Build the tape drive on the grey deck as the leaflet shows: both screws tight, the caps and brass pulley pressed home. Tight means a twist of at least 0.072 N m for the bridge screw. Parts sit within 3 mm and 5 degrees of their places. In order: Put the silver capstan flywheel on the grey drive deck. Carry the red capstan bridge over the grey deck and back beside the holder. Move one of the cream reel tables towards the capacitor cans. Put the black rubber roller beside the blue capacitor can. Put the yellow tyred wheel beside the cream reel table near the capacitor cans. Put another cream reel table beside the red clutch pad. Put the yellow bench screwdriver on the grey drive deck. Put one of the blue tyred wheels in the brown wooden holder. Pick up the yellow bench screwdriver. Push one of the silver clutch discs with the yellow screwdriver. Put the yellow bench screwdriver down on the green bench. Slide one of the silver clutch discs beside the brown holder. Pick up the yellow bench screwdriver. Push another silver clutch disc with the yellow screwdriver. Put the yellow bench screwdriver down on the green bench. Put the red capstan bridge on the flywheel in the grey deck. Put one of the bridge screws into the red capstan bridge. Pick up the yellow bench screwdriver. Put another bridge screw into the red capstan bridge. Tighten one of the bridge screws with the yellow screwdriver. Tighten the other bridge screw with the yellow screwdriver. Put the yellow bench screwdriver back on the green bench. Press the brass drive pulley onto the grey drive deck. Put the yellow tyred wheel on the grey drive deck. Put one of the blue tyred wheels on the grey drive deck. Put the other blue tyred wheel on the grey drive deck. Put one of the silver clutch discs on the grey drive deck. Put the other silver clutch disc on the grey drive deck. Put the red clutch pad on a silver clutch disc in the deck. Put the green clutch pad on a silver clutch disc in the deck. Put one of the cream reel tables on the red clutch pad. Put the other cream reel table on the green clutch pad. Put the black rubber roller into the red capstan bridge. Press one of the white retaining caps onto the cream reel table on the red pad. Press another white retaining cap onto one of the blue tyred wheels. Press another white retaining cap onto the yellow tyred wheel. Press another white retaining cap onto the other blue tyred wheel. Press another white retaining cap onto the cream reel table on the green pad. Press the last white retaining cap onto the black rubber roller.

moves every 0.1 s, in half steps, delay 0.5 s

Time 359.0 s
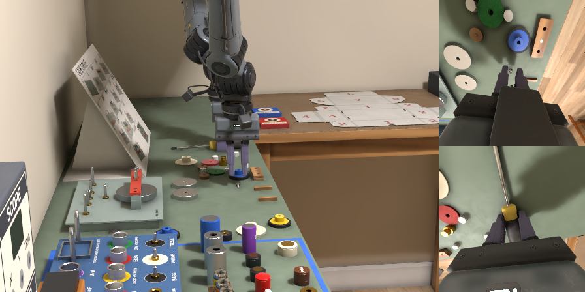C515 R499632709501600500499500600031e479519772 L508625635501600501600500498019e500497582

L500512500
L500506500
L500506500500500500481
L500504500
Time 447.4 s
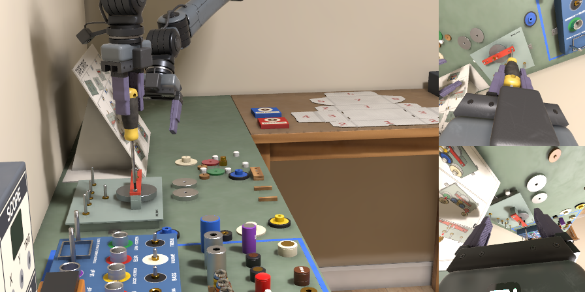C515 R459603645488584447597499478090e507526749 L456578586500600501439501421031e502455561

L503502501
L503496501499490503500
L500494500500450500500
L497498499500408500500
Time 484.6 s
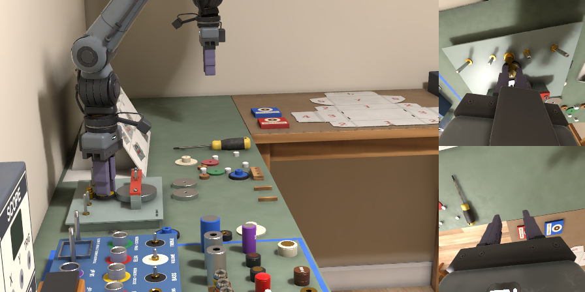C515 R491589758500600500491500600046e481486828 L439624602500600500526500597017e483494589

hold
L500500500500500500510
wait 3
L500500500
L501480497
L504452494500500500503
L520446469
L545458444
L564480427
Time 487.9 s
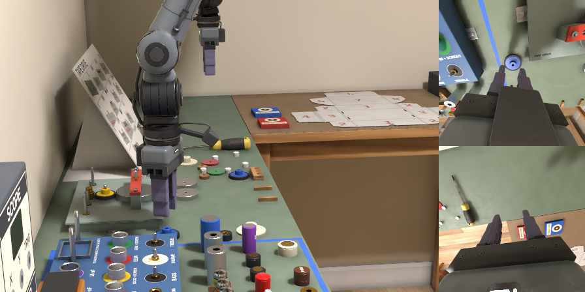C515 R491589758500600500491500600046e481486828 L473619561500600500526500597030e506482569

L500506500
hold
hold
L500500500500500500470
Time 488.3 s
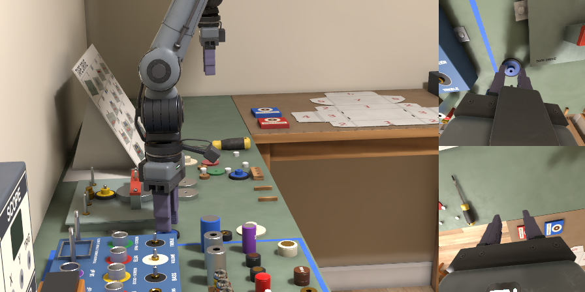C515 R491589758500600500491500600046e481486828 L473628562500600500526500597030e503491575

hold
hold
hold
hold
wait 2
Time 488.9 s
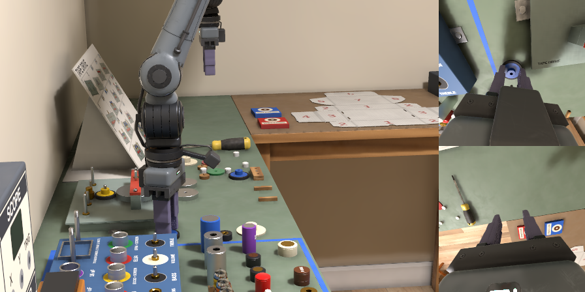C515 R491589758500600500491500600046e481486828 L474630562500600500526500597030e503491576

hold
L500472500
L497444503500502500500
L482428509500506500500e507436461
L462428525500512500500
L441450542500520500500
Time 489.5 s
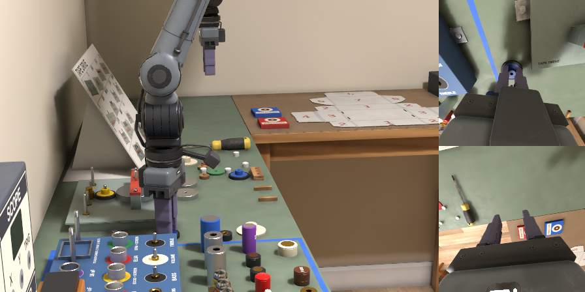C515 R491589758500600500491500600046e481486828 L473630562500600500526500597017e503491576

L428476553502526499500
L420490560502528499500
L419494556499528498500
L420496556499528498500
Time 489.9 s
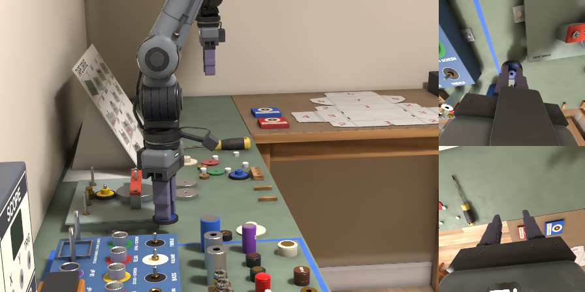C515 R491589758500600500491500600046e481486828 L471617564500600500529500596017e504479568

L420496556500528500500
L425496552498528501500
L434498546498524501500e446508539
L449510536500518500500
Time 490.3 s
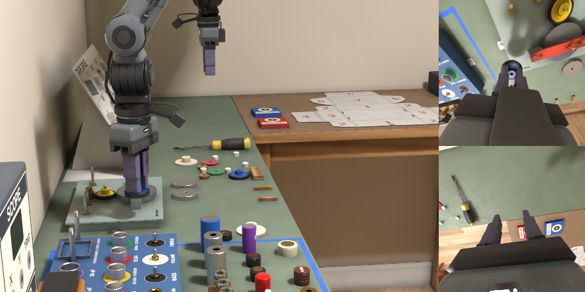C515 R491589758500600500491500600046e481486828 L455612576500600500547500588017e495480572

L466522523500512500500
L485524512
L497518503
L499510498
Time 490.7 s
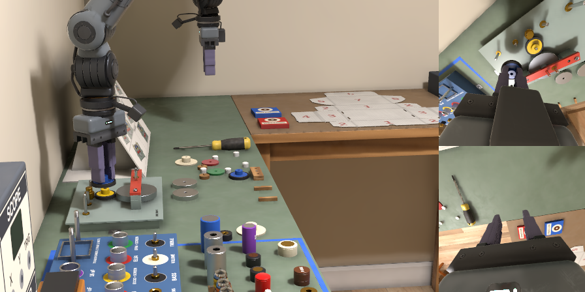C515 R491589758500600500491500600046e481486828 L438611588500600500565500576017e483483581

hold
hold
hold
hold
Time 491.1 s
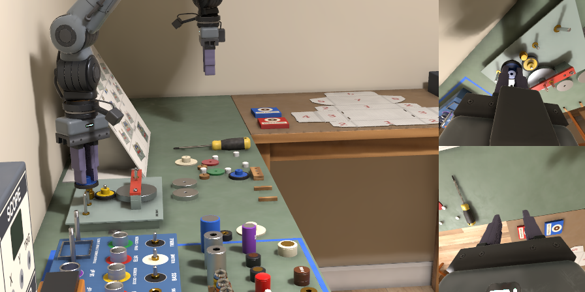C515 R491589758500600500491500600046e481486828 L431615592500600500571500571017e478487588

hold
hold
L502502499
L502504499
L503506501
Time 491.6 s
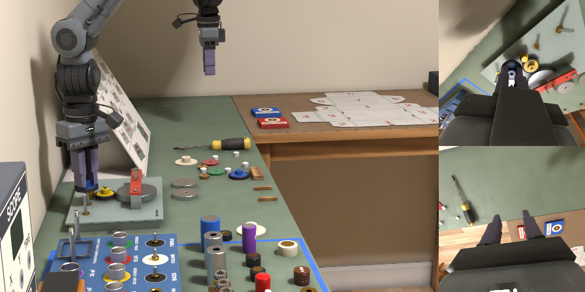C515 R491589758500600500491500600046e481486828 L431616592500600499570500571017e478488588

L500508500
L500510500
L501512502
L500512500
L500510500
L499510498
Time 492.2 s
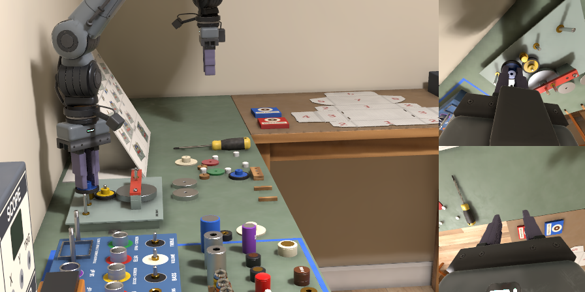C515 R491589758500600500491500600046e481486828 L432617592500600499570500571017e478488588

L500512500
L500512500
L500510500
L500510500
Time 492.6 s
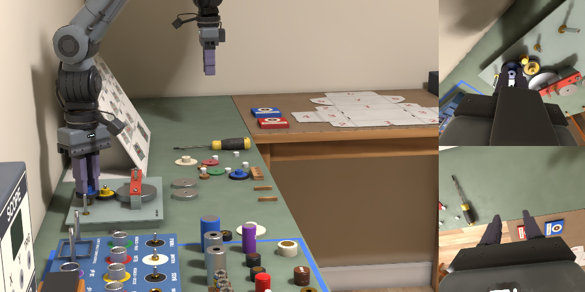C515 R491589758500600500491500600046e481486828 L432619592500600500570500571017e477490590

L500510500
L500508500
hold
hold
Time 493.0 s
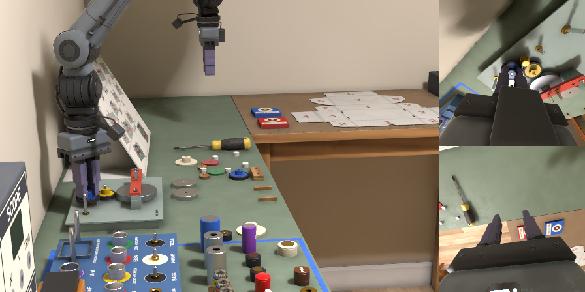C515 R491589758500600500491500600046e481486828 L432622592500600500570500571017e477493593

L500500500
hold
hold
hold
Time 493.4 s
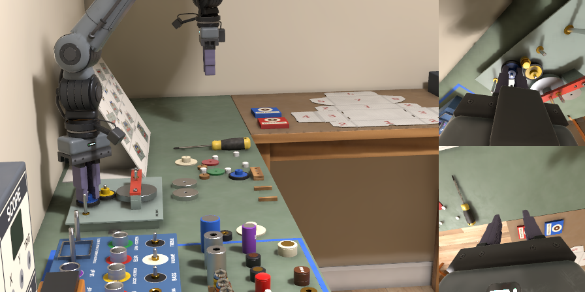C515 R491589758500600500491500600046e481486828 L432623592500600499570500571017e477494595

hold
L500500500500500500510
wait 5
L500484500
L503456501
L514436508
L538430526502496499500
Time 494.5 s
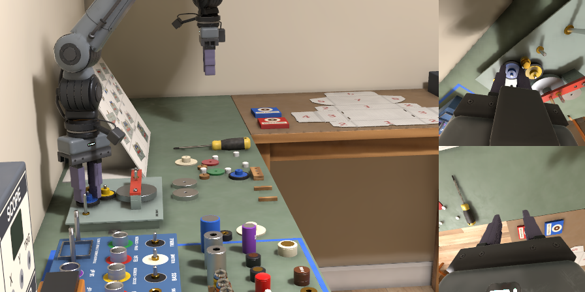C515 R491589758500600500491500600046e481486828 L432623592500600499570500571027e477494595

L560448546502492499503
L577480557500490500500
L587504566500490500500e535498478
L587508568502488499500
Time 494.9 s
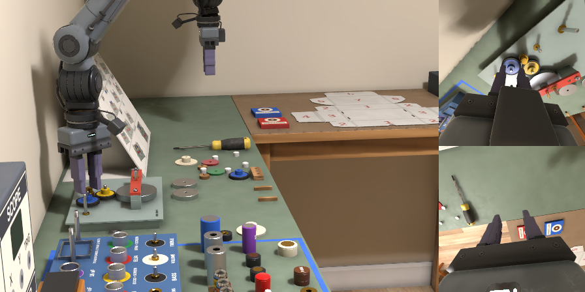C515 R491589758500600500491500600046e481486828 L433615593500600499570501571027e479487586

L586508564502488499500
L584508564500490500500
L586510564500490500500
L584510564502488499500e520518501
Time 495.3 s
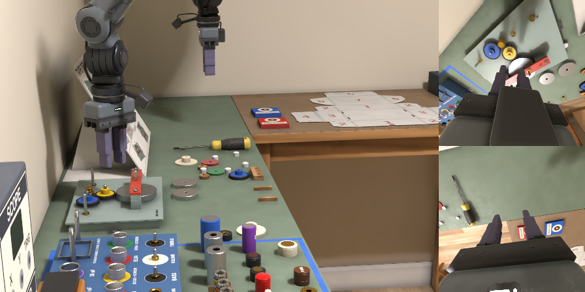C515 R491589758500600500491500600046e481486828 L446608603500600499566501575029e487482577

L583508563502488499500e517518504
L584506564500490500500e520524507
L586508564500490500500e521528511
L586510564500490500500e520530514
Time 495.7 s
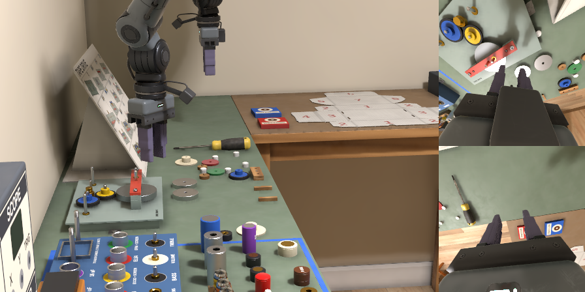C515 R491589758500600500491500600046e481486828 L466610617500600500559501580030e494484575

L583508563500490500500e520532518
L581508561500490500500e519534521
L571512552500490500500e517534522
L554520542500492500500
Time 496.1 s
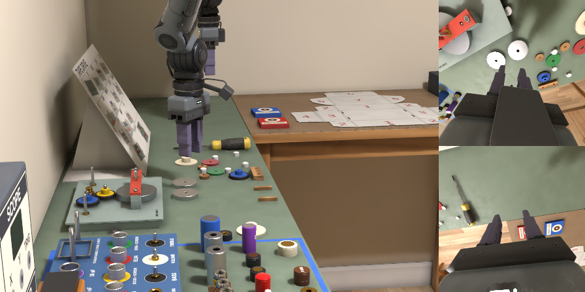C515 R491590758500600500491500600046e481486828 L485612631500600500552500585030e499489576

L535524525
L514522510
L501516502
hold
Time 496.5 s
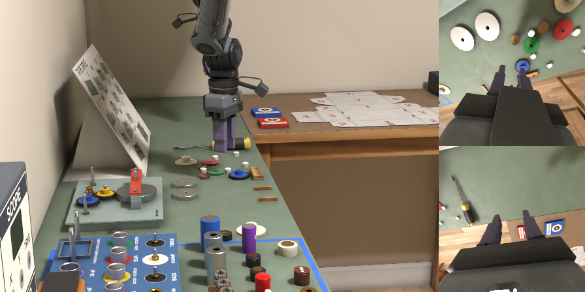C515 R491590758500600500491500600046e481486828 L505614646500600500544500590030e504498581

L500502500
hold
hold
hold
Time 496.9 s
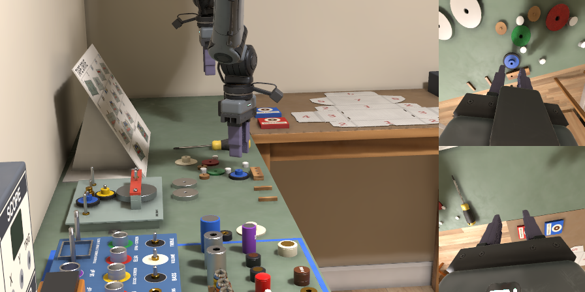C515 R491589758500600500491500600046e481486828 L509619649500600499543501590030e505502584

L500522500
L500542500502498499500
L500542500
L497532499
L500522500
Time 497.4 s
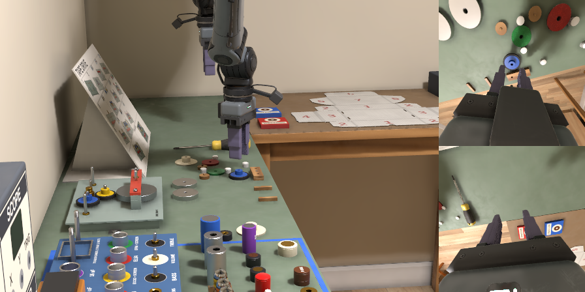C515 R491589758500600500491500600046e481486828 L509619649500600500543500590030e505502584

L502514499
L500508500
Le493500505
hold
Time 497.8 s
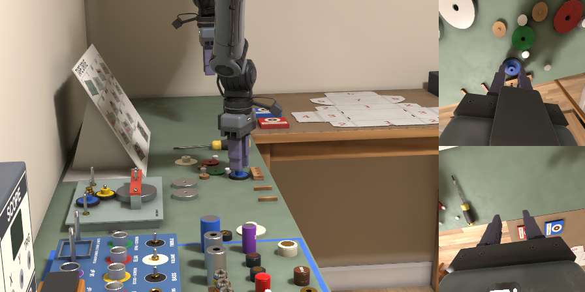C515 R491589758500600500491500600046e481486828 L509628649500600501542499591030e505506588

L500500500498500501470
L502500499
hold
hold
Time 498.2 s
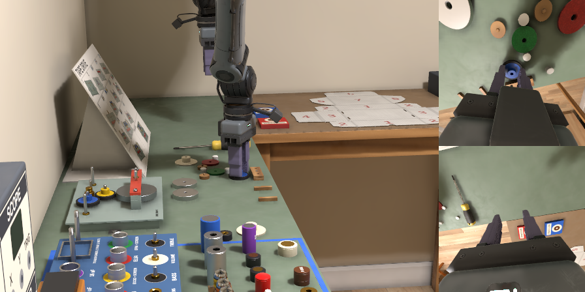C515 R491589758500600500491500600046e481486828 L509630649500600501542499591030e505507590

hold
hold
hold
hold
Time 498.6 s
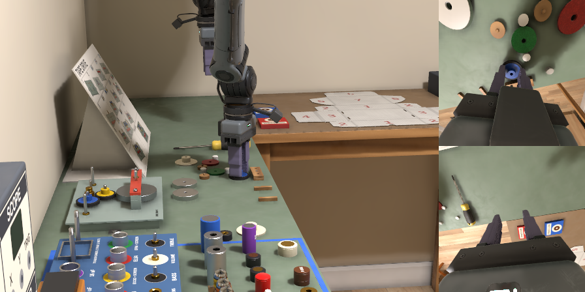C515 R491589758500600500491500600046e481486828 L509630649500600500542500591029e505507590

L500470500
L495442498500502500500
L475428486500506500500
L455430476500508500500e484454457
L432452466500512500500e475458469
L416478459500516500500e471466481
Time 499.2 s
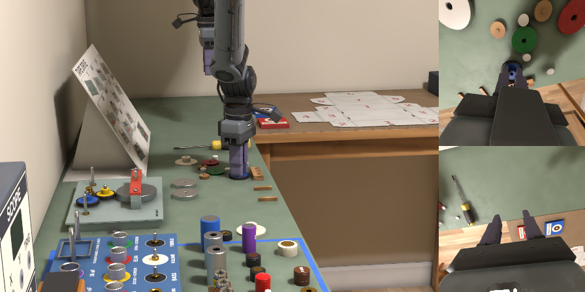C515 R491589758500600500491500600046e481486828 L509629649500600500542500591016e505506589

L410492455500516500500e470472490
L410496453500516500500e470476494
L410496455500518500500e469478497
L410496455500518500500
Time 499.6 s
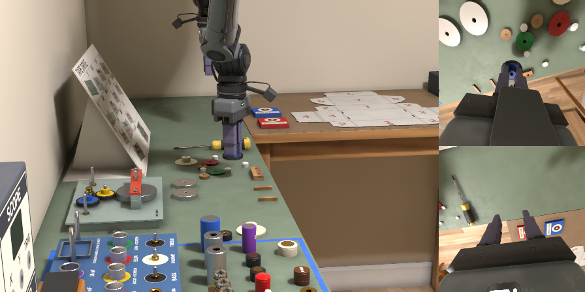C515 R491590758500600500491500600046e481486828 L502614646500600500546500589016e502497580

L410498455500516500500
L410498453500516500500
L408496455500518500500
L410496455498518501500e461486515
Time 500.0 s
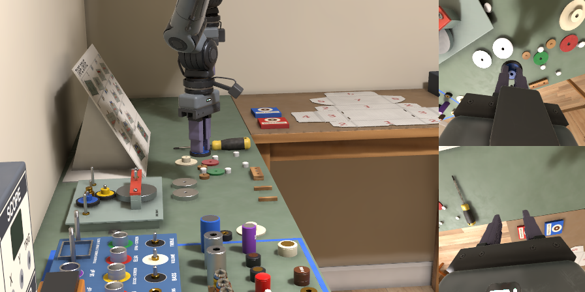C515 R491589758500600500491500600046e481486828 L485612637500600500556500583016e497492579

L410498455498516501500
L410496455500516500500
L415496457500516500500
L422500459500514500500
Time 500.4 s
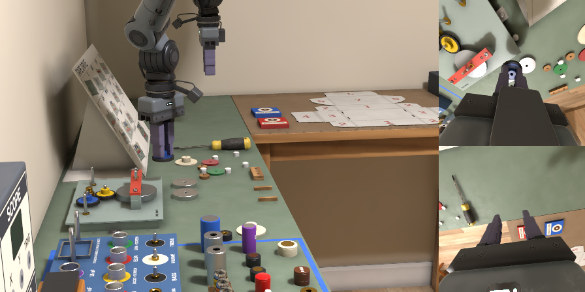C515 R491589758500600500491500600046e481486828 L462612625500600501568500573016e489488580

L439510469500512500500
L459522481500508500500
L479524491498504501500
L494518496
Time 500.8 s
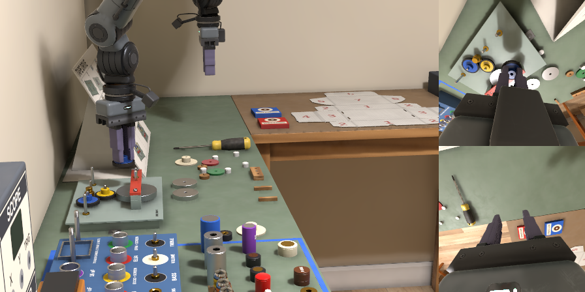C515 R491589758500600500491500600046e481486828 L442611615500600500577500564016e481486584

L501510497
L503506501
hold
L500500500
